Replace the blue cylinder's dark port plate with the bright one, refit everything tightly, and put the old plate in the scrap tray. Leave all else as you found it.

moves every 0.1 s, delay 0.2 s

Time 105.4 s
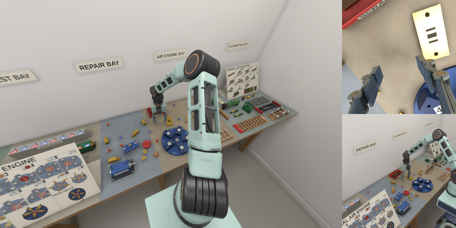C545 R479662395500600500599500511066e523537342

R515509510
R508507505
hold
hold
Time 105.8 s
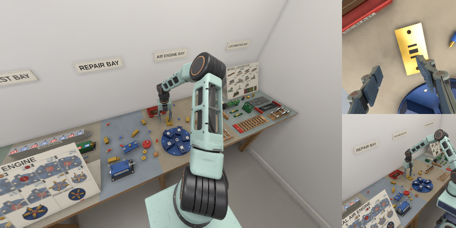C545 R489664401500600500599500515066e528541343

hold
R504501503
R509501506
R514502508
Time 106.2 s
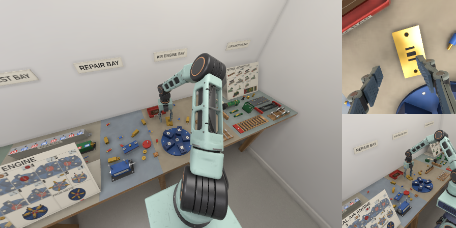C545 R489664401500600500599500515066e528541343

R515504509
R510508507e508509504
R504511503
R501510501
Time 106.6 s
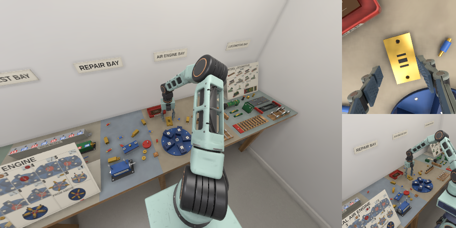C545 R495665405500600500599500515066e531544344

R500508500
hold
hold
hold
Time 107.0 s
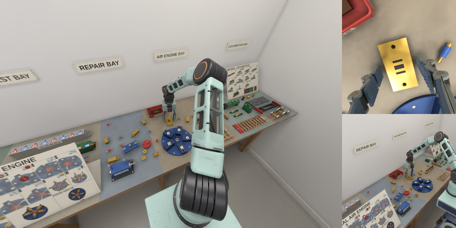C545 R496669405500600500599500515066e532546346

R500500500500500500472
hold
hold
hold
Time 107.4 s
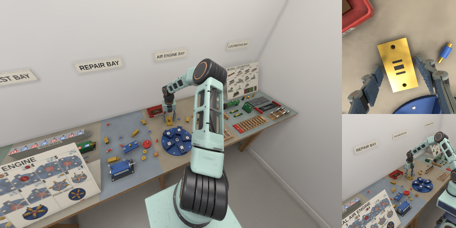C545 R496669405500600500599500515056e532546346

hold
hold
hold
hold
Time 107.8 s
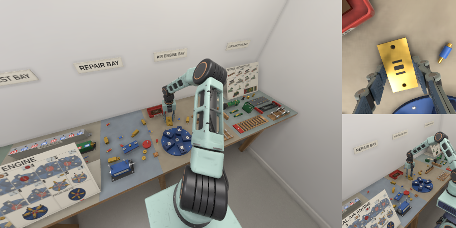C545 R496669405500600500599500515050e532546346

R500491500
R500480500
R500461500
R499447499
R497439496500498500500e504471480
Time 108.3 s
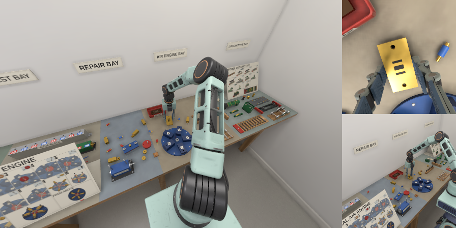C545 R496666405500600500599500515050e532543344

R494442491500495500500
R486454481500489500500
R478467470499483500500
R471482458499478499500
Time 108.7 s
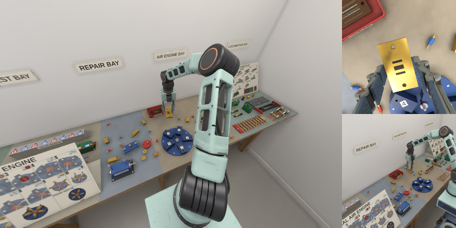C545 R493639402500600501598500520050e533528333

R466493452500474500500e495483483
R464498449500472500500e495487486
R464499448499472500500
R463499448499472500500
